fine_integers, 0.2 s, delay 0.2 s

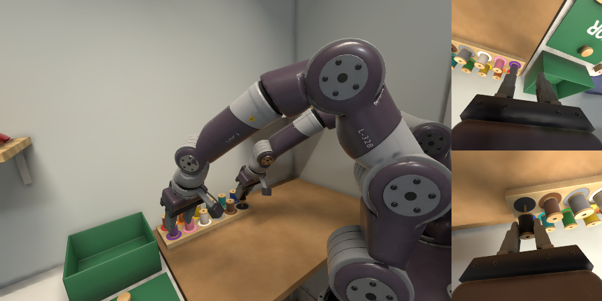R 533 76 881, 56 2 -83, -4 100 0, 31. L 413 374 942, 46 9 -88, -18 98 1, 41. Base. Camera -58 519 1246, 81 -52 -25, -55 -83 -7
53308,7613,88062,-583,25455,111,3063,41339,37443,94199,-2419,26480,669,4129,0,0,0

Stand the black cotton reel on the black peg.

53315,7593,86757,-583,25457,113,2798,41337,37442,94204,-2415,26479,680,4129,-1,1,-4
